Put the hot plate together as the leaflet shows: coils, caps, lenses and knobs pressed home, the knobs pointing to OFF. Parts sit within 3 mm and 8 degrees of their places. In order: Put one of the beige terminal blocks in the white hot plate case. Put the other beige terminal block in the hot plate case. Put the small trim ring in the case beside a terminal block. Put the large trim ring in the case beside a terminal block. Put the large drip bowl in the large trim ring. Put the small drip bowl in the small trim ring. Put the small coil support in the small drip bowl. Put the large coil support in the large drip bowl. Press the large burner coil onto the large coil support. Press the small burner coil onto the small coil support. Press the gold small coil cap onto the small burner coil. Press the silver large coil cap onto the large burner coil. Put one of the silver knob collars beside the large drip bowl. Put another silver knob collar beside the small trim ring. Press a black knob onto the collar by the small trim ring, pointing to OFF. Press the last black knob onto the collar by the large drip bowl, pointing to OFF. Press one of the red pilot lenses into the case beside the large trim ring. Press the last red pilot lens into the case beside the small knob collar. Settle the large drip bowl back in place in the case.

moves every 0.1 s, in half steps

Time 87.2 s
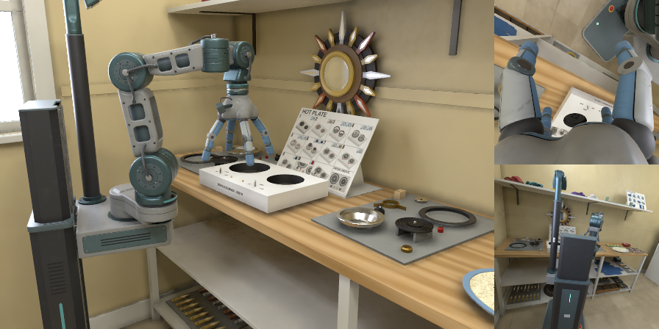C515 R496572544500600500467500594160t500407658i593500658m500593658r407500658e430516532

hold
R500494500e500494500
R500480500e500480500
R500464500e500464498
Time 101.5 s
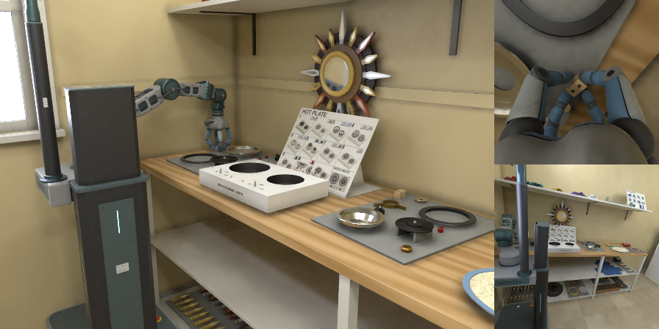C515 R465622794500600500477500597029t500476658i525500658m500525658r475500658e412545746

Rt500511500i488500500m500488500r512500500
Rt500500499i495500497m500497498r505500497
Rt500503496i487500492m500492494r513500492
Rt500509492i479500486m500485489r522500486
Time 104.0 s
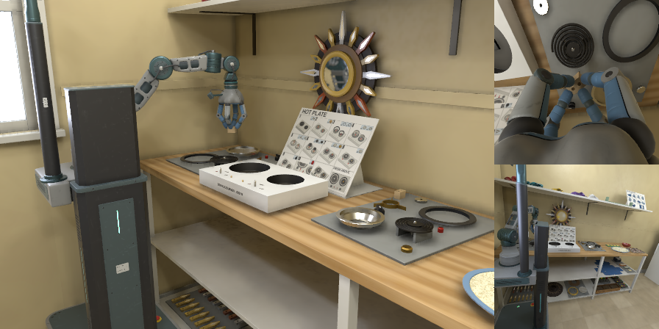C515 R486583723500600500533500595015t500482655i524500657m500516654r477500657e414520711

R536502371500528500500t500506497i478499488m500491496r522499488
R536504371500528500500
R538510371500528500500i478499488r522499488
R538514371500528500500i478499488r522499488
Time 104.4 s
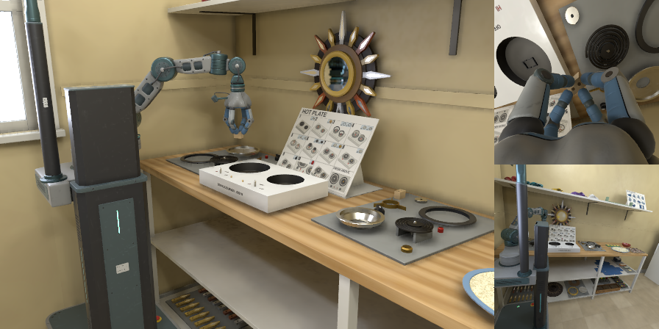C515 R494585696500600500551500586015t500482654i524500657m500517654r477500657e420521698

R536524373500528500500i478499488r522499488
R536532375498528500500i477499488r522499488
R534550386498528500500i477499488m500491496r522499488
R531568398500526500500i477498488r523498488
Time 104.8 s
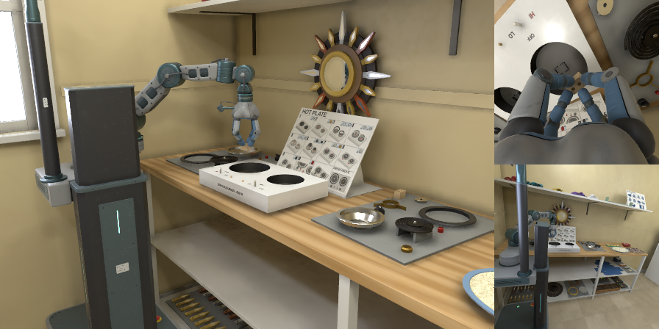C515 R501593670499600500567500574015t500482654i524500657m500517654r477500657e429527685

R523582426500528498500i477498488r523498488
R513584454500528498500i477498488r523498488e518536480
R506568482498522498500i477498488m500492496r523498488
R502546494498514500500i477498487r523498487
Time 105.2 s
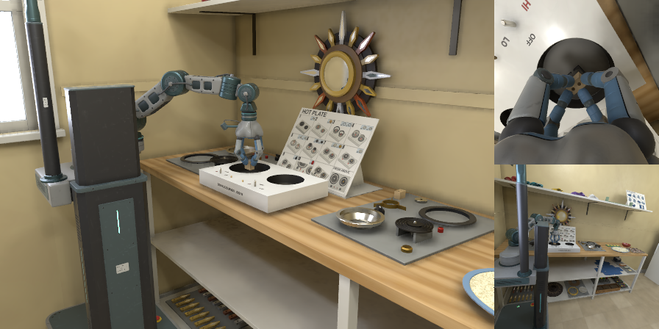C515 R504609661500600500579500561015t500482654i524500657m500517654r477500657e434534679

R500524498i477498487r523498487
R500508500500502500500i477498487r523498487
Ri477498487r523498487
R498498502500500498500i477498487r523498487
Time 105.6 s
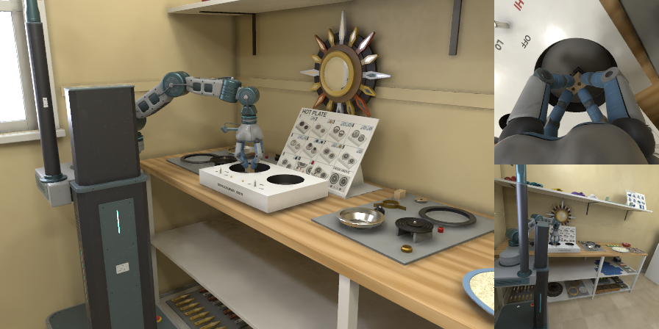C515 R504611661500600500580500560015t500482654i524500657m500517654r477500657e435535679

Ri477498487r523498487
Rt500505498i477498487r523498487
Ri477498487r523498487
R502502500500500504500i477498487r523498487
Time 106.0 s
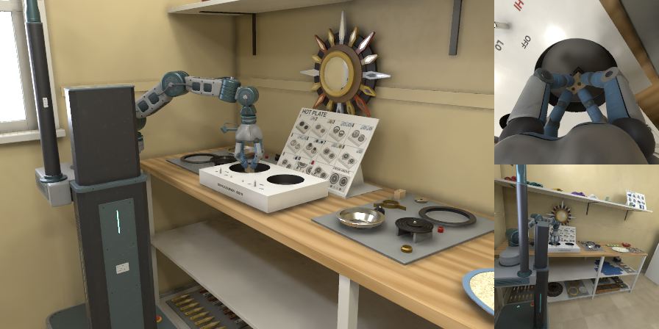C515 R503611661500600500580500559016t500482655i524500657m500517654r477500657e434535679

R502506500498500512500i477498487r523498487
R504510500498500516500i477498487m500493497r523498487
R504512502498500518500i477498487r523498487
R502510502500500514500i477498487r523498487
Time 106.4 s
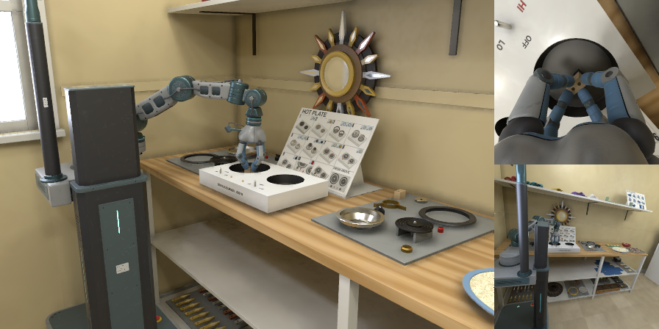C515 R504613661489599499580510559016t500482655i524500657m500517654r477500657e441539678

R500510502i477498487r523498487
R498508502500500502500i477498487r523498487
R498512502i477498487r523498487
R502512500i477498487r523498488
